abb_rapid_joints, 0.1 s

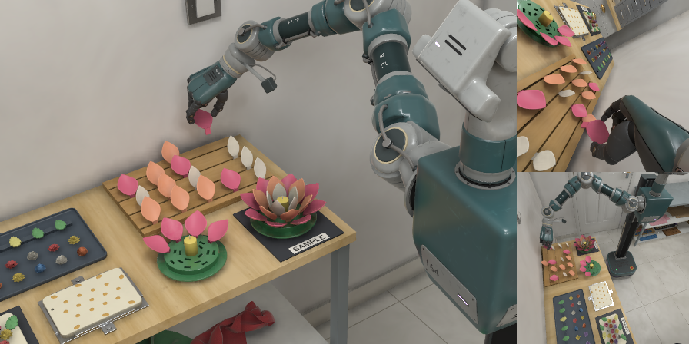R joints 44 122 -88 73 -4 35 71, 207 -774 147, 9 -41 -91, 99 15 3, 27, tips 15 18 124, 15 75 125, 6 45 64, -10 42 57, -21 41 52. Torso joints 663. Base. Camera 659 681 1035, -30 -76 -57, -91 40 -5
MoveAbsJ [44.1,122.5,-88.1,73.4,-4.1,35.0,71.2], vmax, fine, tool0;
g_MoveTo 26.9;
Set_thumb [15.3,17.8,124.0];
Set_index [15.4,74.9,125.3];
Set_middle [6.1,44.6,64.4];
Set_ring [-10.4,41.6,57.5];
Set_little [-21.5,40.8,52.2];
Set_torso [662.9];
Set_base [0.0,0.0,0.0];

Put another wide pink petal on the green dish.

MoveAbsJ [44.4,122.2,-88.0,72.9,-4.3,36.3,70.4], vmax, fine, tool0;
g_MoveTo 11.6;
Set_thumb [16.0,25.3,123.1];
Set_index [16.1,67.7,124.4];
Set_middle [6.0,44.6,64.3];
Set_ring [-10.6,41.8,57.2];
Set_little [-21.1,40.8,52.1];
